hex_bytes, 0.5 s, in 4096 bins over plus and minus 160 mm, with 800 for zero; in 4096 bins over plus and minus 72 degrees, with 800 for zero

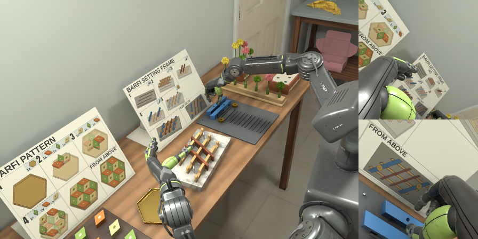R 104 869 1318, 1 100 0, -82 1 57, 13, tips 15 27 124, 15 66 125, 7 43 74, -10 40 65, -22 39 59. L -67 640 748, 41 -10 91, 90 -9 -41, 96, tips 15 12 123, 21 -106 124, 4 -106 125, -13 -107 122, -28 -104 102. Base. Camera 932, -4 59 81, 100 7 0

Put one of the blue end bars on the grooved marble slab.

8097FF817800800800DCF800800800800800800800800800800800800800800800800800800800800800000800800800800800800800800800800800800800800800800800800
